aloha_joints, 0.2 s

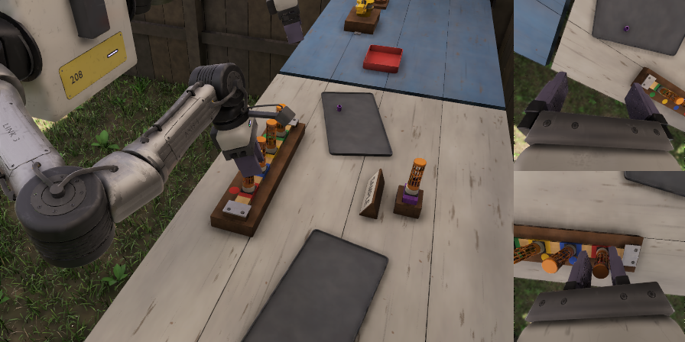R joints 77 33 -81 119 63 -90 -112, 478 -76 110, 32 9 -94, 27 -96 0, 30. L joints 71 75 -56 130 -102 99 71, 419 372 205, 29 11 -95, 34 -94 -1, 94. Torso joints 249. Camera 728 -689 628, -28 72 -63, 93 36 0
[1.237, 1.310, -0.983, 2.270, -1.773, 1.736, 1.231, 1.00, 1.340, 0.572, -1.406, 2.081, 1.104, -1.572, -1.953, 0.32, 0.249]

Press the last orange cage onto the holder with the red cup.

[1.237, 1.310, -0.983, 2.269, -1.774, 1.736, 1.231, 1.00, 1.361, 0.570, -1.391, 2.083, 1.132, -1.588, -1.954, 0.39, 0.249]
